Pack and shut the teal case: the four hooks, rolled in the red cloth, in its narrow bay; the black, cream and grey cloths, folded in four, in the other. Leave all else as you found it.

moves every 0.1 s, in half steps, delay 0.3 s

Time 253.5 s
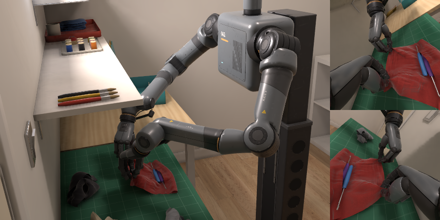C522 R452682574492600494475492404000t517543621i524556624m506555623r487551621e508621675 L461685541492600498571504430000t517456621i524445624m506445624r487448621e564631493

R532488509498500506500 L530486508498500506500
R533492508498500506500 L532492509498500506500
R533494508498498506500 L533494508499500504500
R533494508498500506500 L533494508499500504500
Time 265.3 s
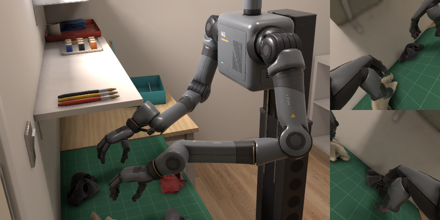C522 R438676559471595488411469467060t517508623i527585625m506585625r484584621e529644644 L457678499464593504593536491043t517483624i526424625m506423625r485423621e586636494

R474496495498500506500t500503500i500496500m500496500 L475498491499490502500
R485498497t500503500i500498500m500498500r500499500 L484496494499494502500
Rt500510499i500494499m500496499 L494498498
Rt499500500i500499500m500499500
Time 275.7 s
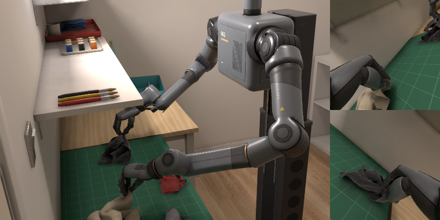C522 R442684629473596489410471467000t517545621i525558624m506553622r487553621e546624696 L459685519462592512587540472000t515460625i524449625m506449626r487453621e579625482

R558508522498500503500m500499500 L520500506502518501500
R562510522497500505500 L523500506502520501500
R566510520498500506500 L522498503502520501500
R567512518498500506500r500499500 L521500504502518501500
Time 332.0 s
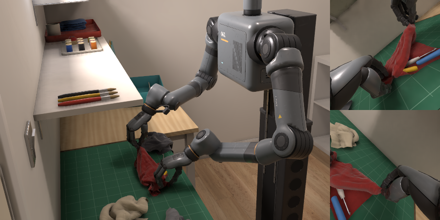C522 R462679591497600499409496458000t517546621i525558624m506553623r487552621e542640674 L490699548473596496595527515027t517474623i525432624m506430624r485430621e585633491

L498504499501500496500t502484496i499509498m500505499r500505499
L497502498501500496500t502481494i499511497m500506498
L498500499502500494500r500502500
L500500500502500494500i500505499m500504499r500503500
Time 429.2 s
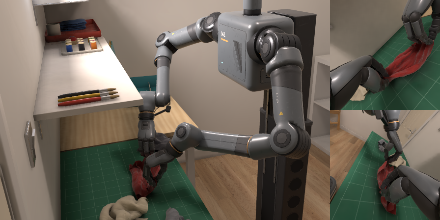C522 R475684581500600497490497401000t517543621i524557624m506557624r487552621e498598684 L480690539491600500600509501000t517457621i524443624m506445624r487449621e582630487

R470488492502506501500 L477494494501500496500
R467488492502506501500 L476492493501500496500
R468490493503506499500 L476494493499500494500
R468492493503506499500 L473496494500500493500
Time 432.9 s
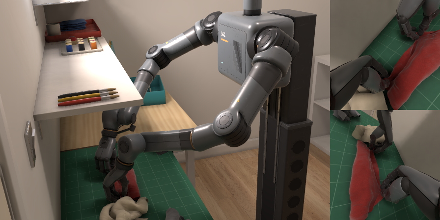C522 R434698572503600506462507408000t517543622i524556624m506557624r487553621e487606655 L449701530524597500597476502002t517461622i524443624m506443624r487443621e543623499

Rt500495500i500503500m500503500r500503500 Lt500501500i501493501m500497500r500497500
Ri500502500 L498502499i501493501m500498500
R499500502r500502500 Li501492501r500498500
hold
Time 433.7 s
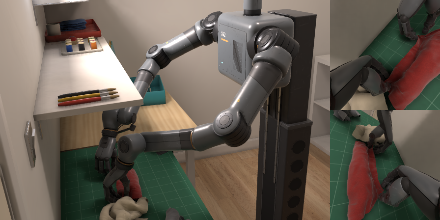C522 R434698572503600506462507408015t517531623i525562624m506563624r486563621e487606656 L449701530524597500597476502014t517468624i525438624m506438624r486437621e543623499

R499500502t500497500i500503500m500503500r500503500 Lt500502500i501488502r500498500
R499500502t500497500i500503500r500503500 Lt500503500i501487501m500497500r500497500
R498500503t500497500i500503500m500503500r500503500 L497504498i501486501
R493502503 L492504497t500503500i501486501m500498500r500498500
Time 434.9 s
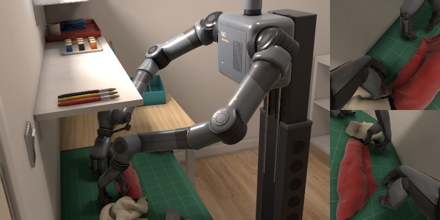C522 R428697574503600506459507409031t517523623i526571624m506571624r485571621e487606654 L444700529521598501598479501032t517477624i526428625m506429624r485429621e540622501

R507464507498520503500t500497500i500503500m500503500r500503500 L506462502499496512500t500506500i500502499m500494500r499494500
R510466507498522503500t500494500i501505500m500506500r500505500 L511464502499496512500t500506500i499506499
R510472507496520502500t500497500i500502500m500502500r500502500 L512474503499498512500t500505500i499506500m500495500r500495500
R511484505497520501500t500494500i501506500m500506500r499506500 L509482501499496509500t500505500i500501500m500496500r500496500
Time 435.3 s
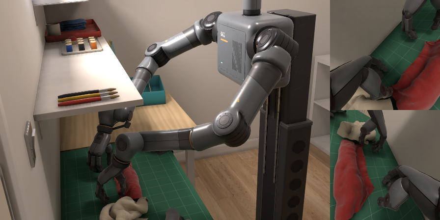C522 R428693574503600505450506414041t516518623i526576625m506576624r485576621e487604657 L444695528515599501599485504047t517482624i527412625m506425624r485424621e543623499

R511492505499522502500t500498500i500502500m500502500r500502500 L511490502499494504500t500503500
R517496507501524503500t500493500i501506500m500506500r499507500 L514494504501494503500t500505500i500496500m500495500r500495500
R522496507499524502500t500498500i500502500m500501500r500502500 L517496507499494504500t500502500i500498500m500498500r500498500
R524496507499524502500t500493500i501507500m500506500r499506500 L520494506499494504500t500506500i500495500m500495500r500495500
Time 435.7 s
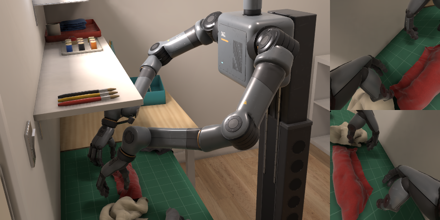C522 R431687576502600503437503423051t516513623i527580625m506581625r484581621e490605664 L446690529507600500599493507054t517488624i527418625m506418624r484418621e548624495

R526496508501526503500t500499500i500502500m500502500r500501500 L523496508501494503500t500502500i500498500m500498500r500498500
R526498508501526503500t500494500i501506500m500507500r499506500 L523498508499494504500t500506500i501494500m500494500r499494500
R526498508499524502500t501498500i500501500m500502500r500502500 L522498507498494503500t500502500i500498500m500498500r500498500
R526496508499524502500t501493500i501506500m500506500r499506500 L522496507499496502500t500507500i501494500m500493500r499493500e516502491
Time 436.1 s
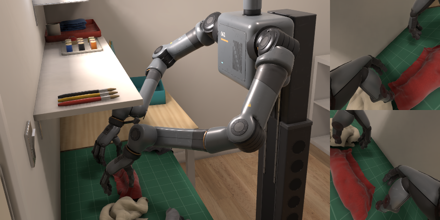C522 R435686578502600502423502436061t516508623i527586625m506585625r484586621e494610668 L450689530504600501599496512063t516493624i527414625m506414624r484414621e552626494

R526498508499522502500t500498500i500501500m500501500r500501500 L522496507501496503500t500503500i500498500m500498500r500498500
R524498504500520500500t500493500i501506500m500506500r499506500 L522498507501496503500t500507500i501493500m500493500r499493500
R521500504500518500500t500498500i500502500m500502500r500502500 L520500506t501503500i500497500m500497500r500498500
R518500505502514501500t500494500i501507500m500507500r499507500 L516500506500498500500t501507500i501493500m500493500r499493500
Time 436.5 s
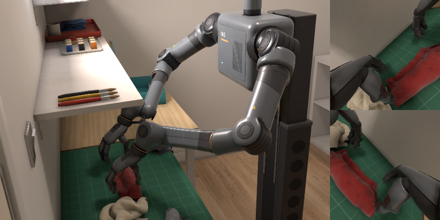C522 R441686579500600500412501452071t517503623i528590625m506591625r484590621e499615671 L454688532502600500599498515073t516498624i528409625m506408624r483408621e557628493

R515500503502510501500t500494500i501506500m500507500r499507500 L511500505
R507498500500506500500 L506500502
Ri500502500 L503500499500500500500
hold
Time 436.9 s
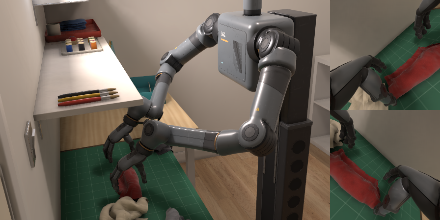C522 R445685580500600500407500464082t517498623i528596625m506596625r483596621e502618672 L458688533500600500598500518087t517505624i528402625m506402625r483402621e560629492

hold
R502506501499500502500t500501500i500499500m500499500r500499500 L502506501t500498500i500501500m500501500r500501500
R503514502499502502500t500502500i500498500m500498500r500498500 L502514504500498500500t500493501i500504501m500502500r500502500
R503520502t500505501m500499500 L502520504t500498500i500501500m500501500
R503522502499502502500t500502500i500498500m500498500 L503522502499498502500t500494501i500504501m500503500r500502500
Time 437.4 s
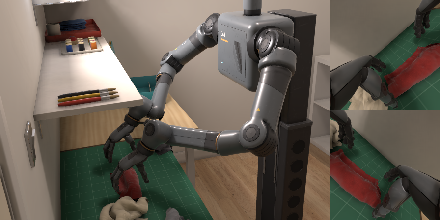C522 R446685581500600500406500465090t517494623i528600625m506600625r483600621e502618672 L459688533500600500598500518091t517507624i528400625m506400625r483400621e561629492

R503524502501504503500r500498500 L503526502500496500500t500501500i500499500m500501500
R503526502t500501500i500498500m500497500 L503526502500496500500t500496500i500502500m500502500r500502500
R504524501500502500500t500504500i500498500m500499500r500498500 L503524502t500502499i500499499
R502522501t500501500i500499500m500499500 L503522502t500499500m500502500
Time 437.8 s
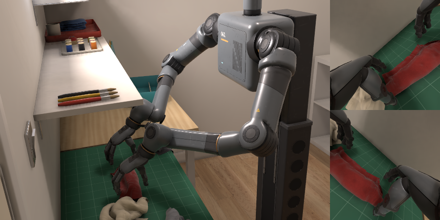C522 R446689581499600499406499467084t517497624i528597625m506599625r483599621e504620672 L459692534500600500598500519084t517502624i528403625m506402624r483402621e561631493

R502520501t500499500 L501518503t500492501i500504501m500505500r500505500
R500518500t500498500i500501500e501502496 L500516500t500501500i500501500m500500501r500501500
R500516500e499502494 L500514500m500499500r500499500
R500514500e501504496 L500512500
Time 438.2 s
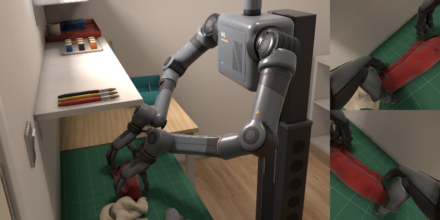C522 R447695581499600500405499468080t517500624i528595625m506597625r483596621e506623670 L460698535500600500598500521082t517501624i528403625m506404624r483404621e562632496

R500512500e502504497 L500510500
R500508500e502502497 L500508500m500499500
Re501502498
hold
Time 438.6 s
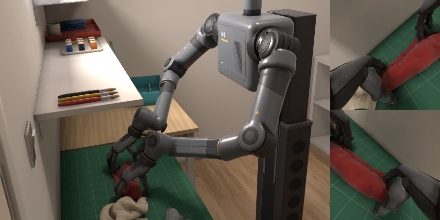C522 R447698581499600500405499468082t517498624i528596625m506597625r483596621e506624669 L460701535500600500598500521080t517501624i528404625m506405625r483404621e562633497

Lm500498501
hold
Rm500499500 Lt500502500m500500501
Rt500502500i500499500r501494500 Lt500501500r500504500
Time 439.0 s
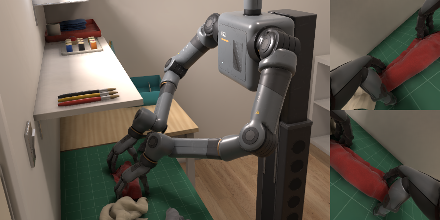C522 R447699581499600500405499468082t517498624i528596625m506597625r483596621e506624669 L460701535499600500598501521081t517502624i528404625m506405624r483404621e562633497

Rt500510501i500495501m500497500 Lt500494501i500504501m500503500r501506500
Rt501519501i499490501m500494500 Lt500499500i500502500m500501500r500502500
Rt501521500i499488501m500493500r500498500 Lt500498500i500502500m500502500r500502500
Rt501514499i499490500m500494500r500497500 Lt500489500i500506500m500505500r500502500
R502502501500500500500t499486499i500504499m500502500r500503500 Lt500501500i500499500m500501501r500499500
Ri501508499m500504500 Lt500494500i500504500m500505500r500504500
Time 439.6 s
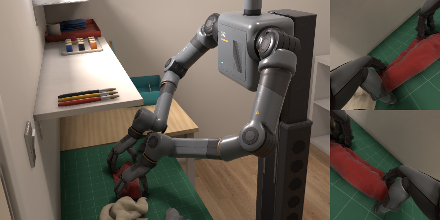C522 R447699581499600500405499468070t517507625i528593625m506594625r483591621e506624669 L460701535499600499598501521077t517500625i528406625m506406624r483409621e562633497

Ri501509499 Lt500505499i500498500m500500501r500497500
Lt500503499
Rt500499500i500501500m500499500 Lm500501501r500499500
Rt500501500i500498500r500496500 Lt500501500r500503500
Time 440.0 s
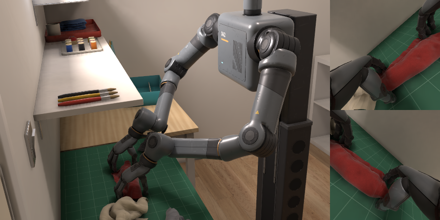C522 R447699581498600499405498468069t517506624i528591625m506592625r483592621e506624669 L460701535499600500598501521074t517497625i528408625m506406624r483409621e562633497

Rt501507501i500495501m500498500r500495500 Lt500493501i500503500m500503500r500505500
Rt501515500i499491501m500496500 Lt500498500i500500499r500500499
Rt501521500i499488501m500494500r500497500 Lt500496500i500501500m500502500r500501500
Rm500494500r500497500 Lt500487500i500506500m500506500r500502500
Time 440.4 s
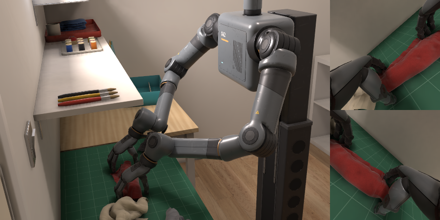C522 R447699581498600499405498468076t516501624i528595625m506592624r483592621e506624669 L460701535499600499598501521077t517500624i528407625m506406625r483409621e562633497

Rt499488499i500502499m500502500r500503500 Lt500499500i500502500m500502500r500501500
Ri501506499 Lt500493500i500506500m500505500r500504500
Ri501507499 Lt500507499i500497500m500501501r500497500
Rm500502500 Lt500508499
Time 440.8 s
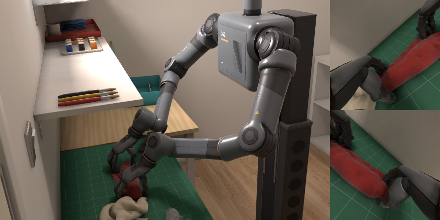C522 R447699581498600499405498468050t517520624i527586626m506587625r484587621e506624669 L460701535499600500598501521069t517493624i527410625m506407624r484411621e562633497

Rt500501500i500499500m500499500 Lt500506499i500499500r500499500
Rt501504500r500495500 Lt500499500i500500499r500504500
Rt501508500i500496500m500498500r501494500 Lt500490500i500504500m500503500r500505500
Rt501511500i500494500m500497500r501494500 Lt500497500i500501500m500501500r500502500
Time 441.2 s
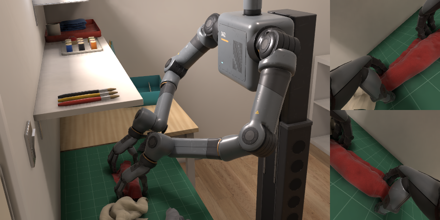C522 R447699581498600499405498468072t516503623i528592625m506590624r483591621e506624669 L460701535499600500598501520070t517496624i527411625m506409624r484410621e562633497

Rt500501500i500499500m500499500r500499500 Lt500491500i500505500m500504500r500503500
Rt499500500i500499500m500499500r500499500 Lt500501500i500501500m500503500r500499500
Ri500498500 Lt500498500i500501500m500501500r500502500
Ri500499500r500497500 Lt501491499i500505500m500505500r500503500
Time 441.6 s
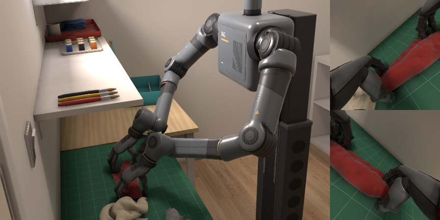C522 R447699581498600499405498468062t517510623i527588625m506588624r484585621e506624669 L460701535499600500598501520065t517492624i527413625m506409624r484414621e562633497

Rt500506500i500496500m500498500r500497500 L504506501t501480498i499510499m500508500
Rt501500500m500497500r500499500 Lt502474496i499514499m500510500r500503500
Rt501503500m500499500r500498500 Lt501483497i499511499m500510500r500505500
Rt501509499i500494500m500497500r500497500 Lt500494499m500508500r501506500
